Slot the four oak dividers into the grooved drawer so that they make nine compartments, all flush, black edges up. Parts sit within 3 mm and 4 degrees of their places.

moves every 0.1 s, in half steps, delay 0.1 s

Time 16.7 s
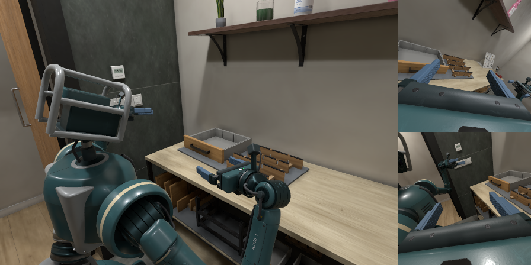C520 R508579404446507584584505553110e514645339 L441562512599507513514469406111e362629509

hold
R500496500 L500498500
R500490500e500490500 L500490500e500490500
R500478500e498478501 L500478500e500478500
R500468500e497468499 L500468500e500468500
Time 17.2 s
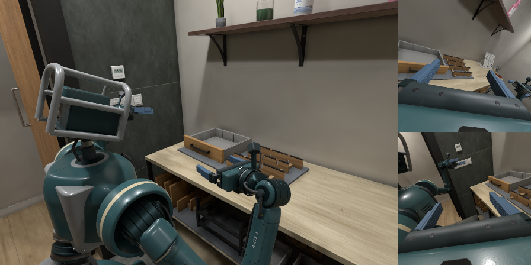C520 R508577404446507584584505553110e514643339 L441559512599507513514469406111e362627509

R500460500e500460500 L500460500e500460500
R500452500e504452500 L500450500e499450503
R500444500e509448499 L500444500e499444506
R500450500e504452500 L500452500e499450503
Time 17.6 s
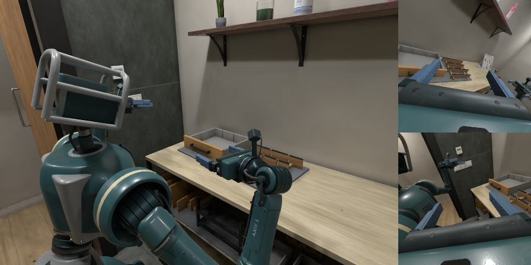C520 R508567404446507584584505553110e515633339 L441549512599507513514469406111e361616510

R500458500e500458500 L500458500e500458500
R500460500e498460501 L500458500e500460500
R500458500e500458500 L500458500e500458500
R500458500e500458500 L500460500e500460500
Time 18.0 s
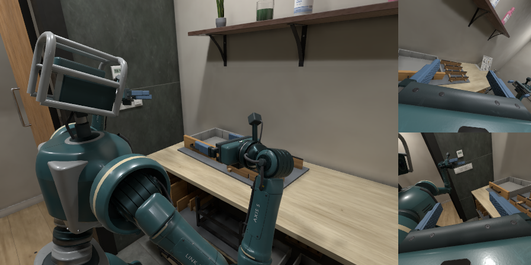C520 R508557404446507584584505553110e516624339 L441540512599507513514469406111e361607510

R500462500e497460499 L500462500e501462497
R500460500e497460499 L500460500e500460500
R500458500e500458500 L500456500e500456500
R500456500e503456501 L500454500e498454501
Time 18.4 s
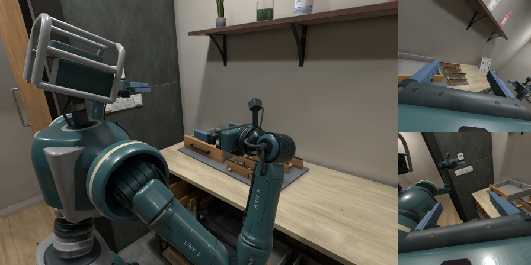C520 R508549404446507584584505553110e515615339 L441531512599507513514469406111e361598510

R500460500e500460500 L500460500e500460500
R500460500e500460500 L500460500e500460500
R500460500e500460500 L500460500e502460499
R500460500e498460501 L500460500e502460499
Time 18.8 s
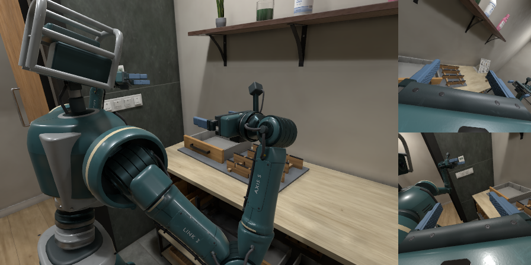C520 R508540404446507584584505553110e516606339 L441522512599507513514469406111e361589510

R500460500e498460501 L500460500e501462497
R500460500e498460501 L500460500e499460498
R500458500e500458500 L500458500e500458500
R500460500e500460500 L500460500e500460500
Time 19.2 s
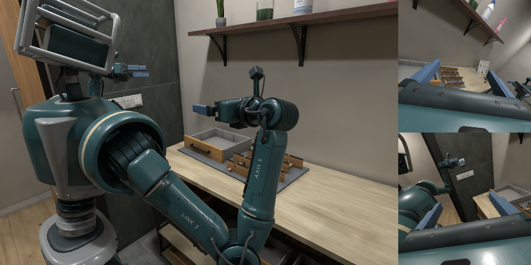C520 R508531404446507584584505553110e515597339 L441514512599507513514469406111e361581510

R500464500e496464500 L500464500e501466497
R500476500e491472501 L500476500e501476494
R500488500e493486500 L500488500e501488494
L500496500
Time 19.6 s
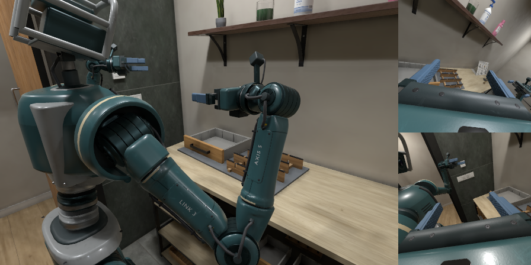C520 R508526404446507584584505553110e514591339 L441508512599507513514469406111e362575509

R500498500
hold
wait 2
B500501498
B500502492
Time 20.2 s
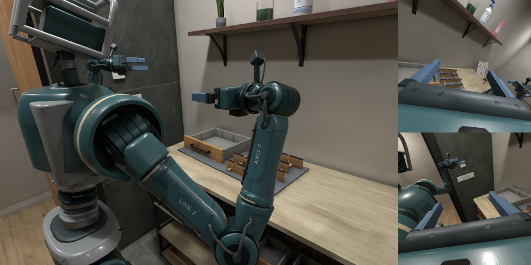C520 R508526404446507584584505553110e514591339 L441508512599507513514469406111e362575509

B501505483
B501508473
B502512463
B502514456
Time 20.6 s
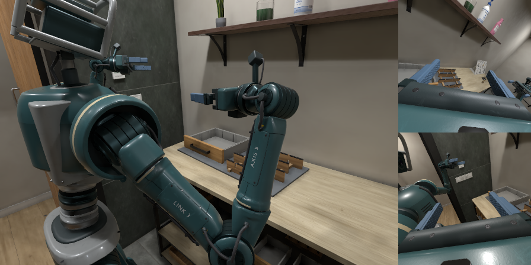C520 R507526399453506588588505547110e508591335 L448508512600507505507469405111e369575515

B503516448
B503518440
B503520434
B503521430
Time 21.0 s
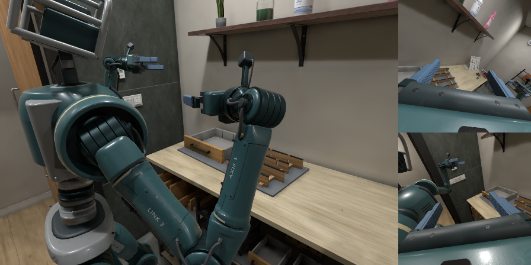C520 R503526391466506594594505534110e492591325 L461508511599507491493469405111e386575527

B504523425
B505524421
B505525418
B505525417
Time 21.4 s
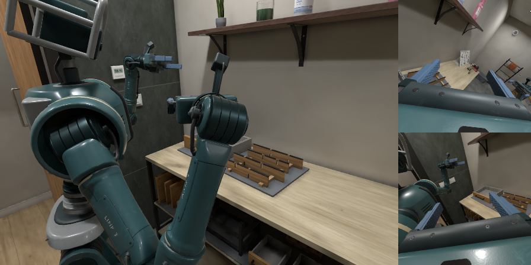C520 R495526379488506599599505511110e469591318 L481508505595507468472469409111e412575538

B505525417
B505525417
B505525417
B504524421
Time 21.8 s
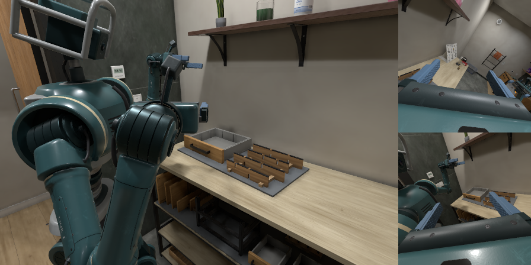C520 R484526368513506599599505487110e444591315 L501508494584507446451469419111e442575543

B504523425
B504521431
B503520435
B503518443
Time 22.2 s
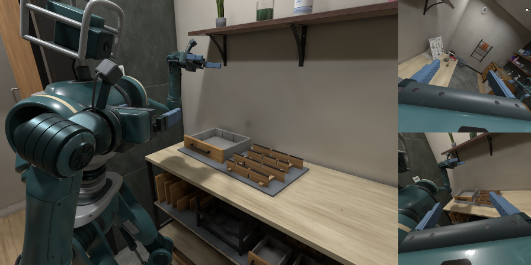C520 R472526362534507594594505466110e422591318 L516508481571507429434469431111e468575542

B502516449
B502513457
B501510467
B501507475
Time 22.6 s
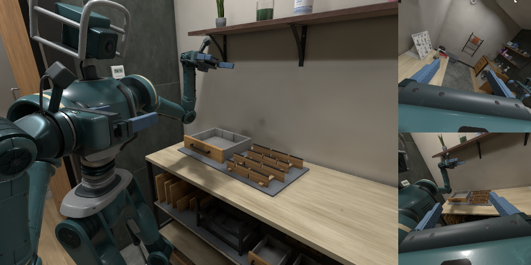C520 R463526359547507588588505453110e409591322 L524508471560507420425469441111e484575538

B501504485
B501502493
hold
hold
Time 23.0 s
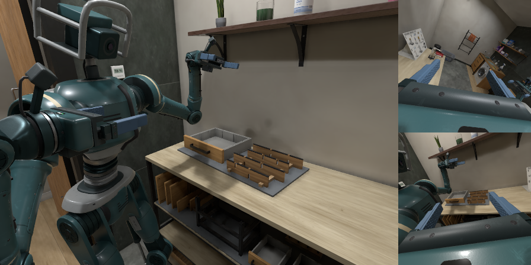C520 R461526358550507586586505449110e406591323 L526508468557507418423469444111e487575537

hold
hold
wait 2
L505504497503502501500
L515512490506508501500
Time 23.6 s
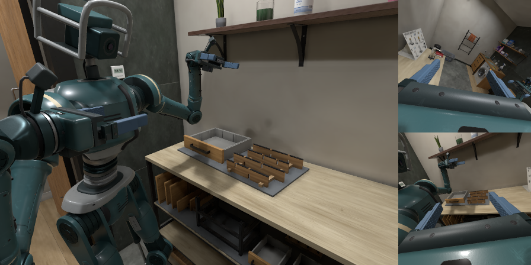C520 R461526358550507586586505450110e406591323 L526508468557507418423469444111e487575537

L525520484507512503500e501496502
L537528479509516504500e500494504
L548540474511518502500e498490508
L557552471512520504500e500490507
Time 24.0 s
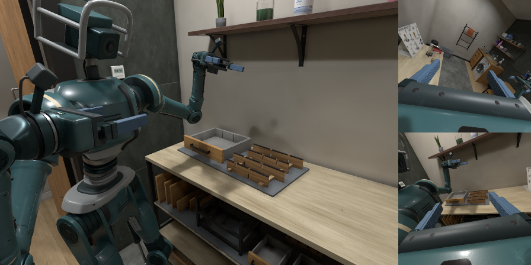C520 R461525358550507586586505450110e406591323 L534514463547514413417471452111e487574538

L566568470510522505500e500490507
L575582473509522506500e502490506
L583598481509516506500e500490507
L591614490508512505500e500488507
